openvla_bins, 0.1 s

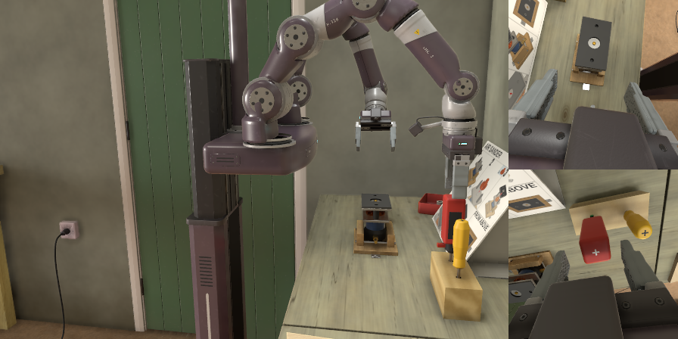R 446 41 1015, 4 98 22, -22 22 -95, 73. L 379 -73 1430, -13 87 -47, -97 -2 23, 94. Base. Camera 518, -3 -98 -22

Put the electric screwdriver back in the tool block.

128 122 127 128 128 128 238 128 128 128 128 128 128 255 128 128 128
